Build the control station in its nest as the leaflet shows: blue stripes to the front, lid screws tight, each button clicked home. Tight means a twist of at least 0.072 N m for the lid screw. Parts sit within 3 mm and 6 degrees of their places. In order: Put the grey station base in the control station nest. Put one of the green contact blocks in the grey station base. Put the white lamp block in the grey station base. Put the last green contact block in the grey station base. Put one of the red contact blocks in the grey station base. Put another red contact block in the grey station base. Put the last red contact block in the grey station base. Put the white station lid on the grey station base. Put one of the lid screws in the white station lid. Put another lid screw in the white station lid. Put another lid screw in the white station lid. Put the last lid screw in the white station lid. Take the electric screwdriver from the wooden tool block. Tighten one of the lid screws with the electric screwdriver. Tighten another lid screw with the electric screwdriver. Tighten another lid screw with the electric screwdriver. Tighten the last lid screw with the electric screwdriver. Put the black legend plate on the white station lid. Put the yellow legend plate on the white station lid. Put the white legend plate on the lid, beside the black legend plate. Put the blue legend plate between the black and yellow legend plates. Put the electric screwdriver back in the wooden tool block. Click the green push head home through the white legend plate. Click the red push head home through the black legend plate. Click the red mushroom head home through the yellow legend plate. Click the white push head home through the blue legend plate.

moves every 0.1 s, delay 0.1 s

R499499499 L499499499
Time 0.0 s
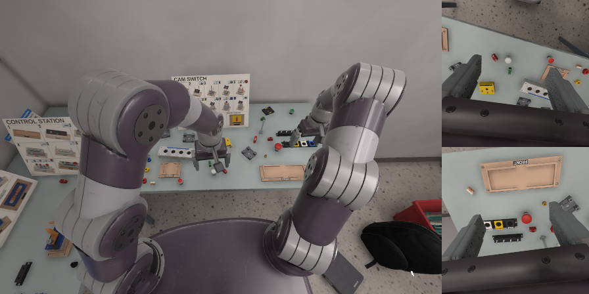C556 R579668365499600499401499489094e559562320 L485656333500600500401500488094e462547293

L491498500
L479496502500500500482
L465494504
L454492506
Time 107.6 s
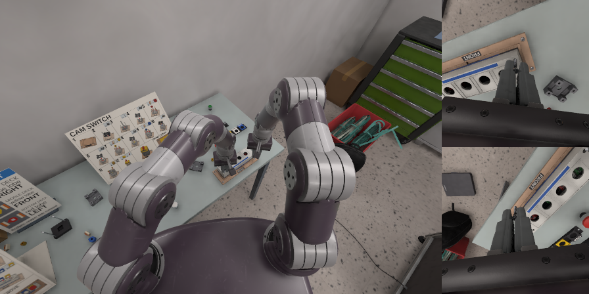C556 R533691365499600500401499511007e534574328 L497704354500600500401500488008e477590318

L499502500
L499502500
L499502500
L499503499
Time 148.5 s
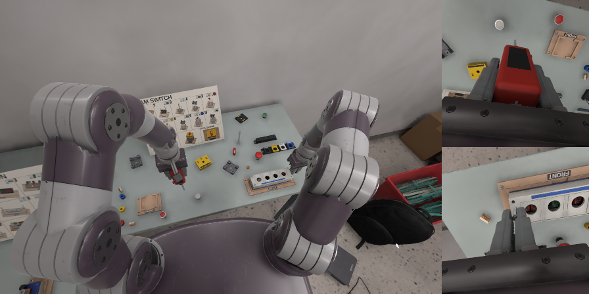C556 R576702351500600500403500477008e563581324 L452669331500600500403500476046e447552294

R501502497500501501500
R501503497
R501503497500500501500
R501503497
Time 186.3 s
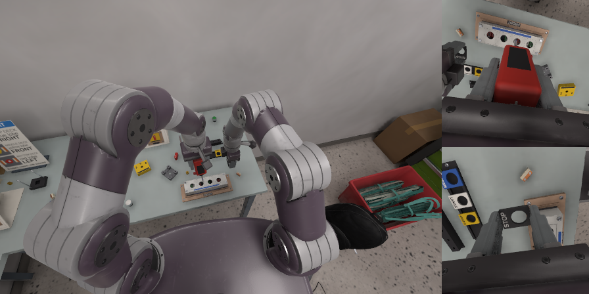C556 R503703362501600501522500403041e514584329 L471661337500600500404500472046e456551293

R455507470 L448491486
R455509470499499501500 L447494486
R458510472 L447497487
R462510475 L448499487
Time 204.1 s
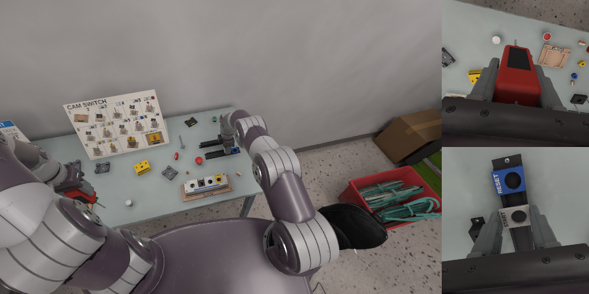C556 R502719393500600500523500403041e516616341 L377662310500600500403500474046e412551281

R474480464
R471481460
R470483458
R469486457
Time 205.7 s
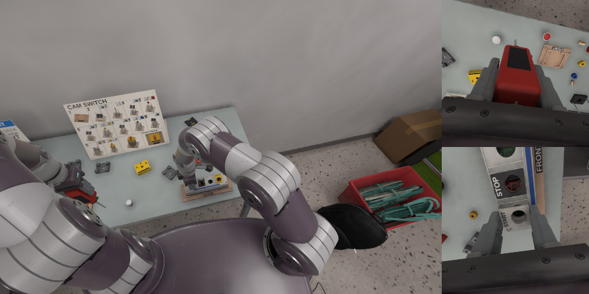C556 R461710340500600500523500403041e487592315 L377662310500600500403500474046e413551281

R501503499
R502507500
R502507500
R501504499
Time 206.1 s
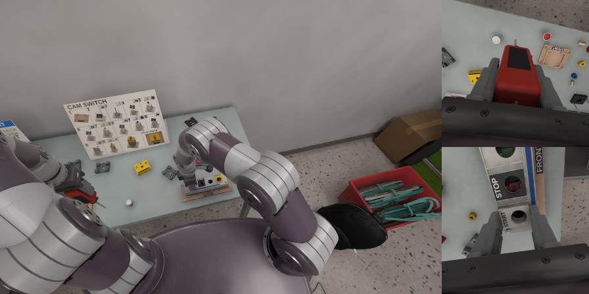C556 R461712340500600500523500403041e487594316 L377662310500600500403500474046e413551281

R501502499
hold
hold
R501499499
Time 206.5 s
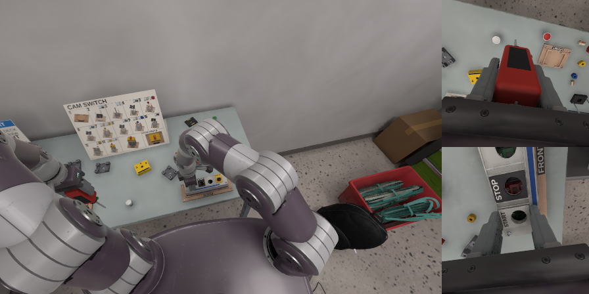C556 R461713341500600500523500403041e486595316 L377662310500600500403500474046e413551281

hold
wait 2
R501499499500500500512
hold
hold
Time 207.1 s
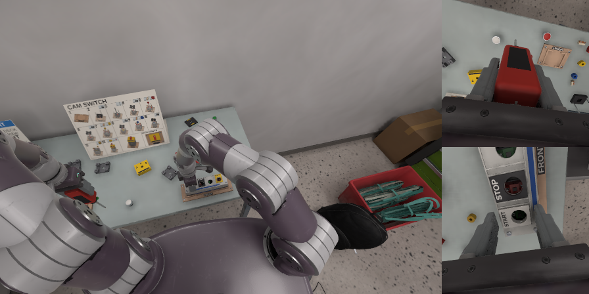C556 R461713340500600500523500403053e486595316 L377662310500600500403500474046e413551281

hold
R502497499
R502493499
R502489499
R501485499
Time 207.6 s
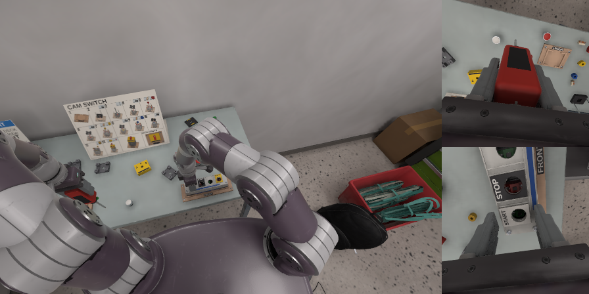C556 R461712340500600500523500403053e487594316 L377662310500600500403500474046e413551281

R505484504
R516487516
R527489527500500500503
R533490534
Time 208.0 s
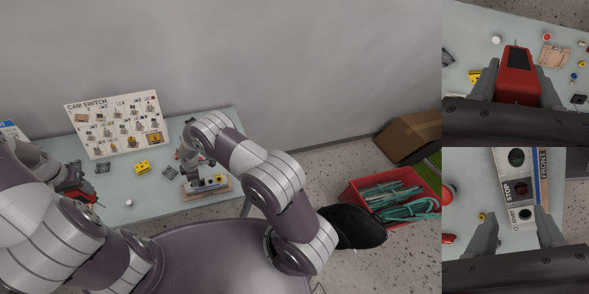C556 R466706345500600500523500403053e490589317 L377662310500600501403500474046e413551281

R535491537
R536493537
R537496537
R536500537
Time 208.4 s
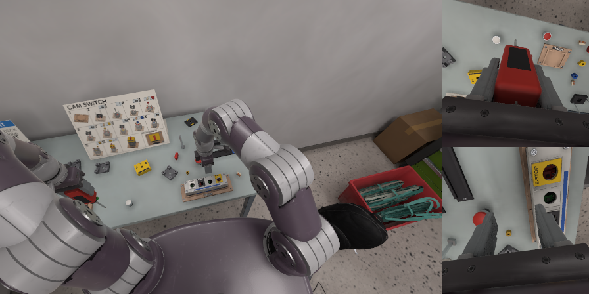C556 R480703360500600499523500403056e500588325 L377662310500600500403500474046e412551281

R536505537
R536508537
R536510537
R536512537
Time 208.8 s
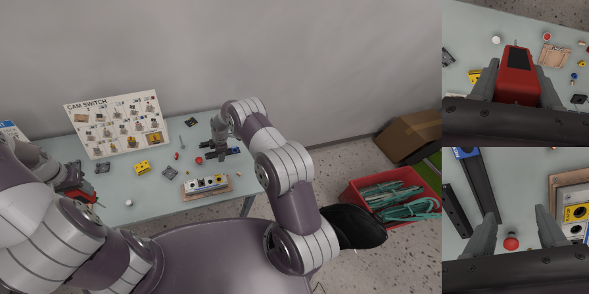C556 R494706376500600499523499403056e510593334 L377662310500600500403500474046e412551281

R535513535
R532513532
R527512528
R520509520
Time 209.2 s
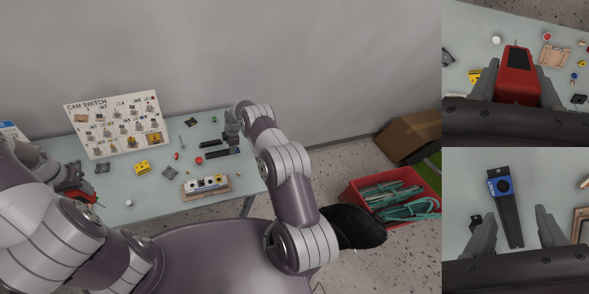C556 R508711391500600499523499403056e519605341 L377662310500600500403500474046e412551281

R513505512
R506502505
R502500501
hold
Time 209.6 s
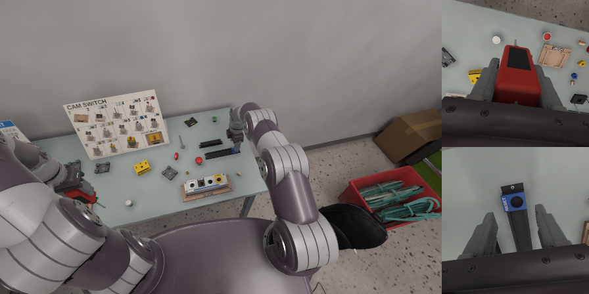C556 R512713396500600500523500403056e522611343 L377662310500600500403500474046e412551281

hold
R502508500
R503516500
R503521500
R503520500
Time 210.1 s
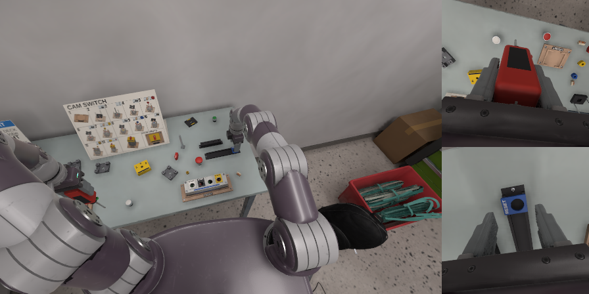C556 R513717396500600500523500403056e523615343 L377662310500600500403500474046e412551281

R502517499
R501512499
R501506499
hold
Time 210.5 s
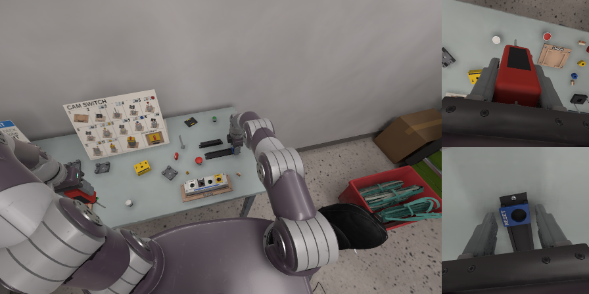C556 R513724396500600500523500403056e523623343 L377662310500600500403500474046e412551280

hold
R501499499500500500460
R501499499500500500460
R501499499500500500460
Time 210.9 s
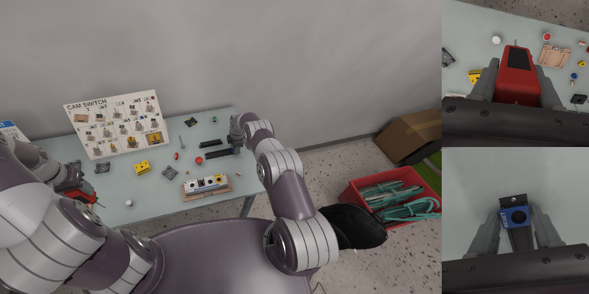C556 R513725396500600500523500403041e523623343 L377662310500600500403500474046e412551281

R501499499501500500490
R501499499501500500490
R501499499500500500490
hold
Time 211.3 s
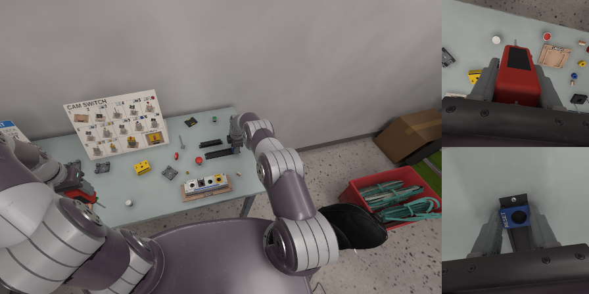C556 R513725396500600500523500403041e523623343 L377662310500600500403500474046e412551281

hold
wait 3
R501495499
R501490499
R501484499
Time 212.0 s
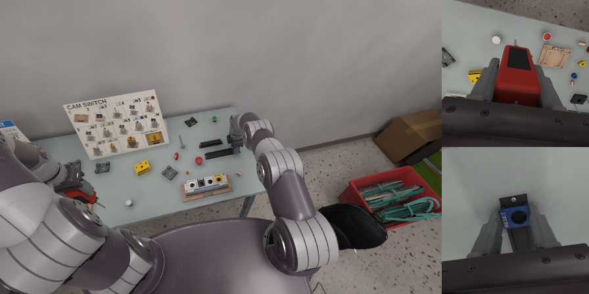C556 R513725396500600500523500403041e523623343 L377662310500600500403500474046e412551281

R499479496
R490477484
R480478470
R473478460
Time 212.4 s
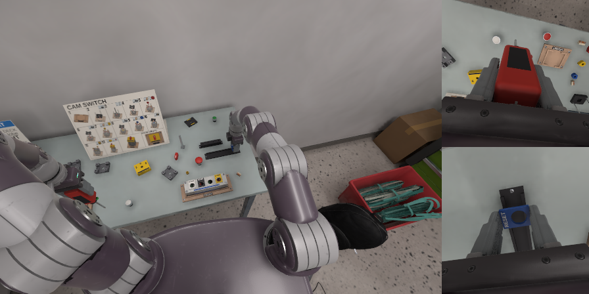C556 R511717394500600501523501403041e521612342 L377662310500600500403500474046e412551280

R471479455
R471484453
R471490451
R472497450
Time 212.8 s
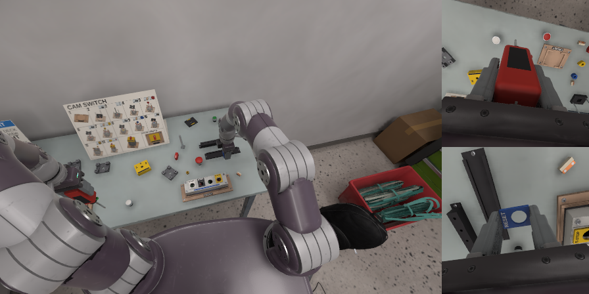C556 R499709376501600501523501403041e513596335 L377662310500600500403500474046e412551281

R474501449499500501500
R475504451
R477504454
R482504464
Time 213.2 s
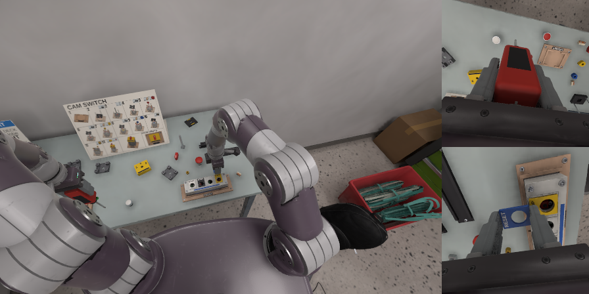C556 R487709356500600501523501403041e504589326 L377662310500600500403500474046e412551281

R488502476
R495501488
hold
R501500499
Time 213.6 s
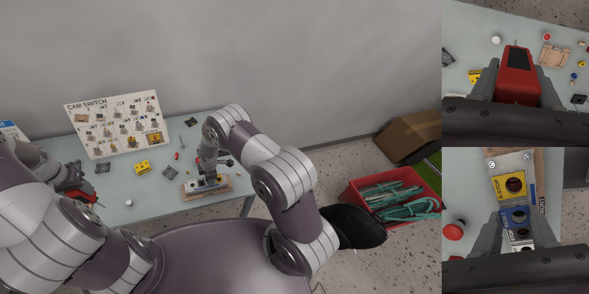C556 R482710345500600501523501403041e499588322 L377662310500600500403500474046e413551281

hold
R501500499
R501504499
R501508499
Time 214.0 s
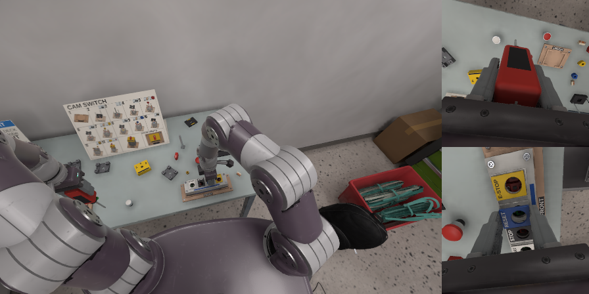C556 R482710345500600500523500403041e498588321 L377662310500600500403500474046e412551281

R501508500
R501505500
hold
hold
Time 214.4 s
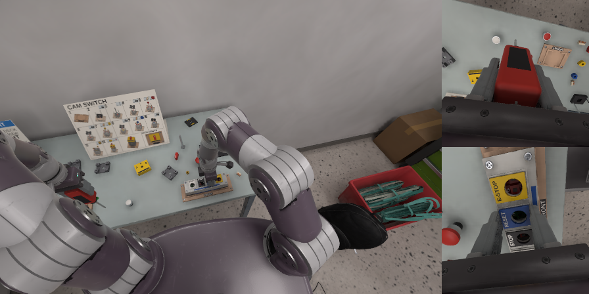C556 R482713345500600500523500403041e498591322 L377662310500600500403500474046e413551281

R501500499500500500512
hold
hold
hold
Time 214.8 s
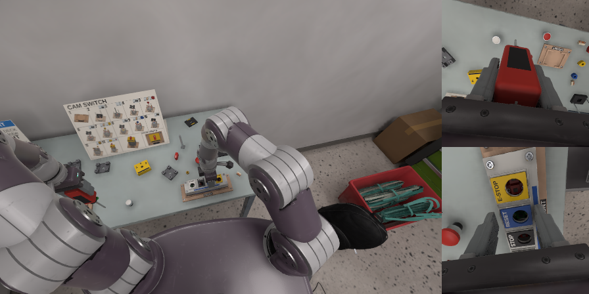C556 R482714345500600500523500403053e498592323 L377662310500600500403500474046e412551281

hold
R502496499 L499491500
R502491499 L495480501
R501487499 L489471503
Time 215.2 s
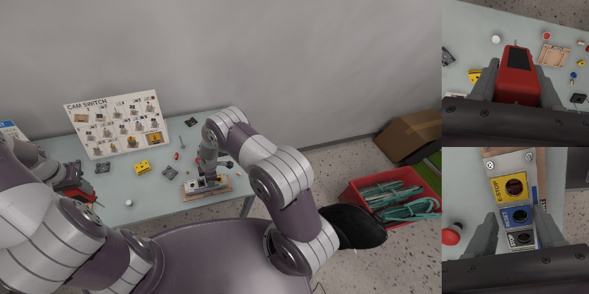C556 R482713345500600500523500403053e498591322 L376660310500600500403500474046e413551281

R501484499500500500493 L485465505
R510479499500501500500 L484468505500500500500
R524474499 L488477504
R537471499500502500500 L494487502
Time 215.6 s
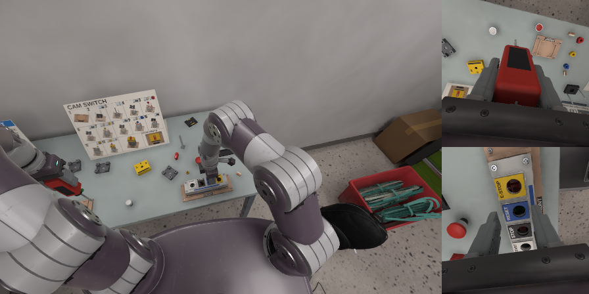C556 R485705345500600500522500402046e500585321 L370647313500600500403500474046e414548278

R545471499500503500500 L499493500
R548475499500503500500
R548481498500503499500
R541488498
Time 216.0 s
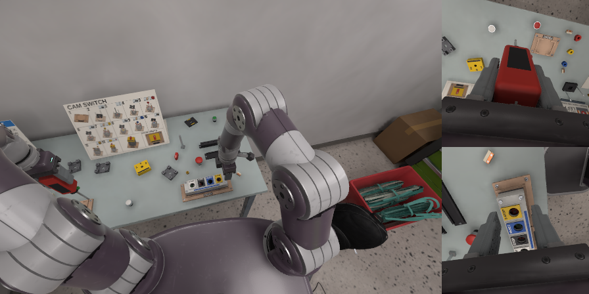C556 R502694345499600501518501402046e512573319 L369645313500600500403500474046e414547278

R530493499499501499500
R517496500499501499500
R508498500
R503499499
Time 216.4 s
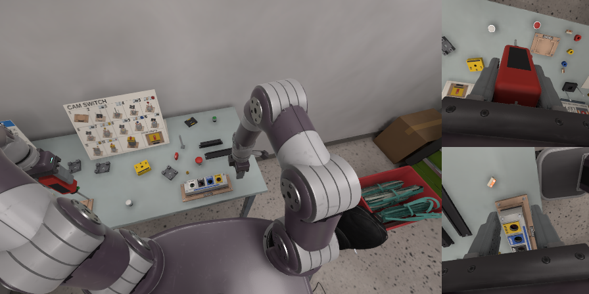C556 R513691345500600500517500401046e521569319 L368645313500600500403500474046e413548278

hold
hold
hold
hold
B502504500
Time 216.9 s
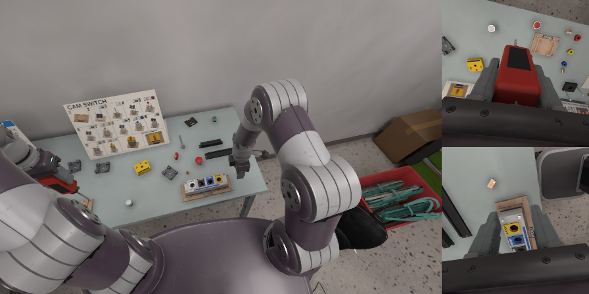C556 R513691345500600500516500401046e521569319 L368645313500600500403500474046e414548278

B505510500
B509517500
B512524500
B515531500
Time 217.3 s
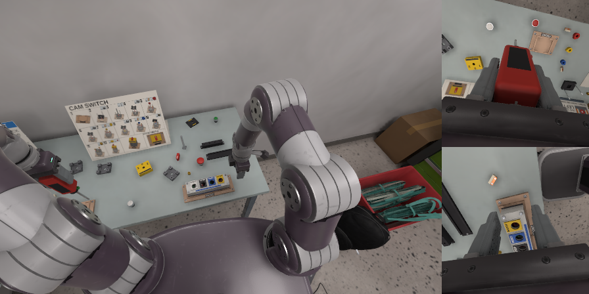C556 R512691345500600500516500401046e519569320 L368645314499600500403500474046e412548279

B518537500
B521542500
B524547500
B526552500
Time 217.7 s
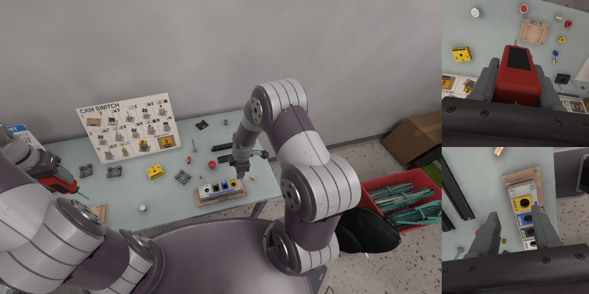C556 R513691345500600500516500401046e520569319 L368645313500600500403500474046e413548279

B528556500
B529559500
B531562500
B532564500
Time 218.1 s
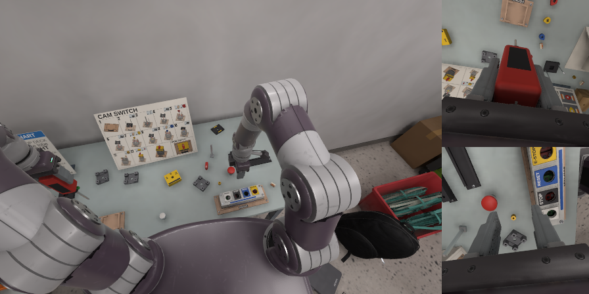C556 R513691345500600500516500401046e520569319 L368645313500600500403500474046e413548278

B532565500
B532565499
B532565499
B532564500
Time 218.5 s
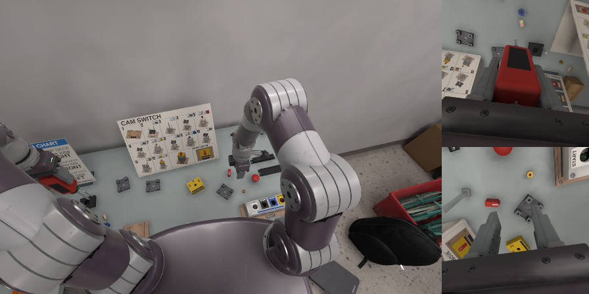C556 R513691345500600500516500401046e521569319 L368645313500600500403500474046e414548278

B531562500
B530559500
B528556500
B526552500
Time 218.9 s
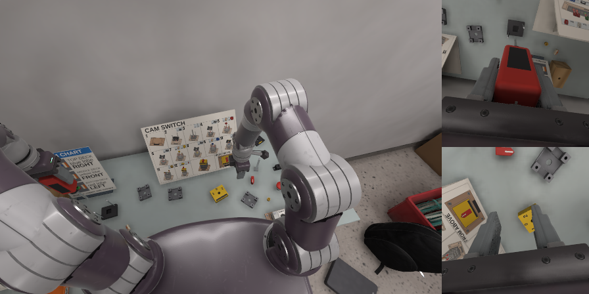C556 R513691345500600500516500401046e522569319 L369646313500600500403500474046e414548278

B523548500
B521542500
B518537500
B515531500
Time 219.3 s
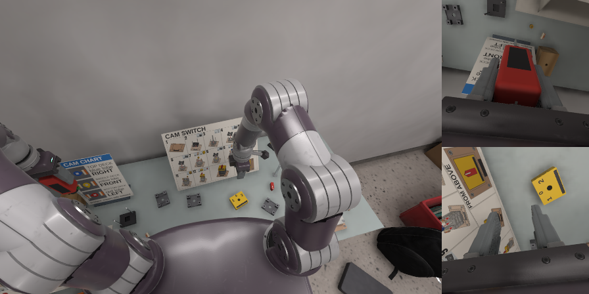C556 R514691345501600500516500401046e522569318 L369646313500600500403500474046e415547278

B512524500
B509517500
B506511500
hold
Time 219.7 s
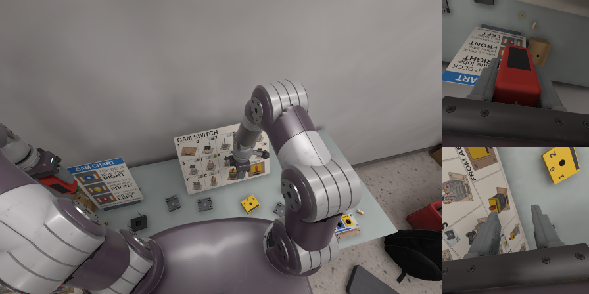C556 R514691345501600500516500401046e523569318 L369646313500600500403500474046e415547278

hold
hold
hold
hold
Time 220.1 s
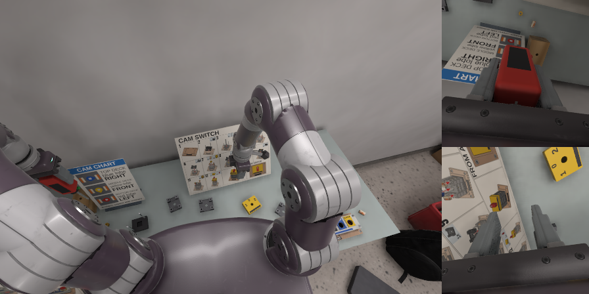C556 R513691345500600500516500401046e521569319 L369645313500600500403500474046e414547278

L498499500
L491502499
L481507499
L470513500
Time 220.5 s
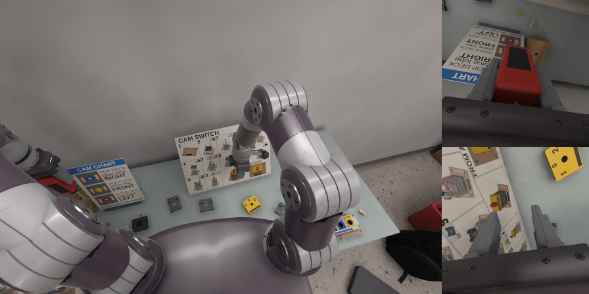C556 R513691345500600500516500401046e521569319 L367646313500600500403500474046e412548279

L462517502
L460522506
L463525512500500501500
L471525517
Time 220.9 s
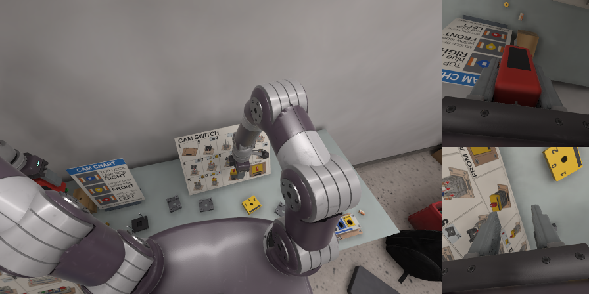C556 R513691345500600500516500401046e521569319 L352654315501600500403501474046e400557284

L480524519
L487517516
L492511511
hold
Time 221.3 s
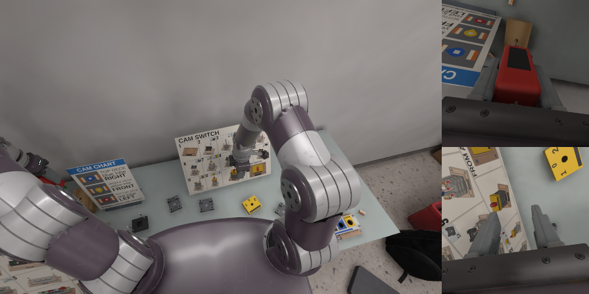C556 R513691345500600500516500401046e522569319 L342665322501600500403501474046e391569290

hold
L501498499
hold
L501499499
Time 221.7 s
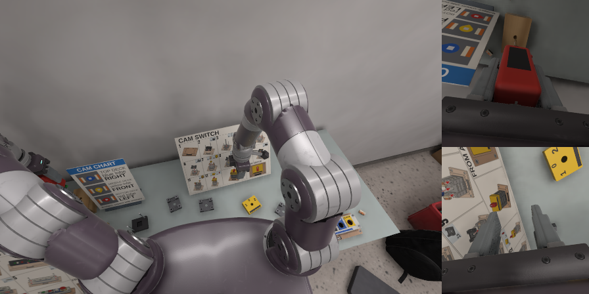C556 R513691345500600500516500401046e521569319 L340666324500600500403500474046e389571291

L502505499
L503513499
L503514499500499500500
L502511499
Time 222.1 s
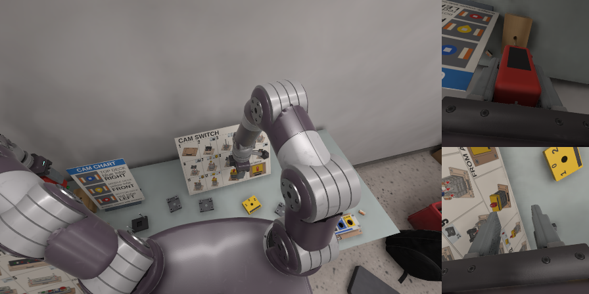C556 R513691345500600500516500401046e521569319 L341670324500600500403500474046e389573292

L501506499
hold
hold
hold
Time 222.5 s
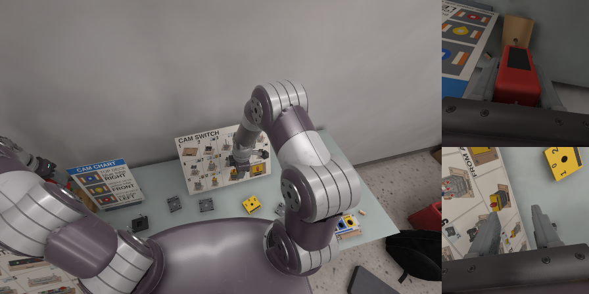C556 R513691345500600500516500401046e521569319 L341673324500600500404500474046e388575292

L502497499
L502498499
L501504499
L501512499
L501519499
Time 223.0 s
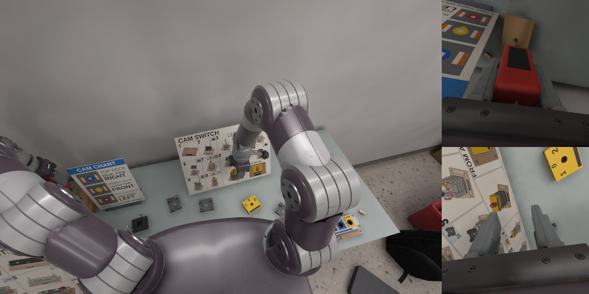C556 R513691345500600500516500401046e521569319 L340674324500600500404500474046e387575293

L501518500
L501516499
L502515499
L502511499
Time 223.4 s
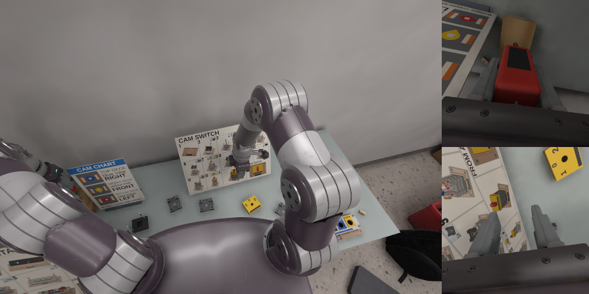C556 R513691345500600500516500401046e521569319 L341683324500600500404500474046e386581294

L502507499
L501503499
hold
hold
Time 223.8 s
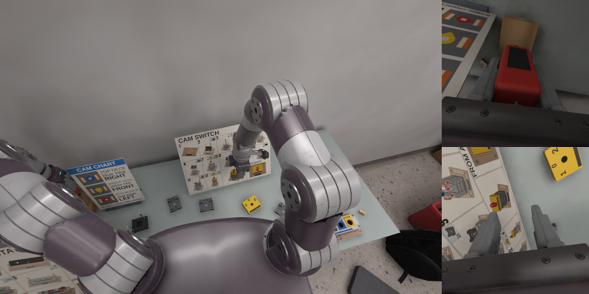C556 R513691345500600500516500401046e521569319 L341687324500600500404500474046e385583294

hold
hold
hold
L501498499500500500514
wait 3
